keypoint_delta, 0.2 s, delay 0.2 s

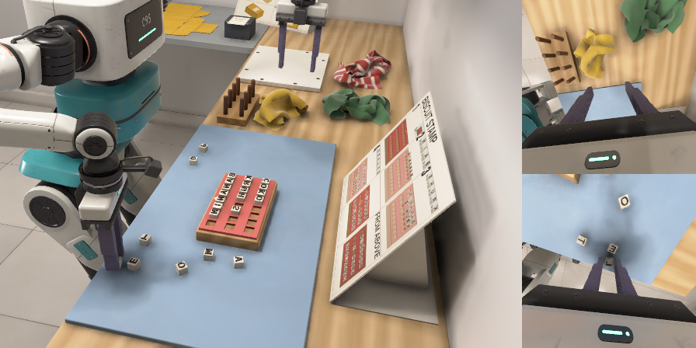R -240 630 657, 0 100 0, 1 0 -100, 27. L 124 461 1261, 0 100 0, 98 0 -21, 77. Base. Camera 664, 3 55 84, 100 -5 0

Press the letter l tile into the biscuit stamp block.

R500502500500501473500501527 L500500500500500500500500501 B500500500
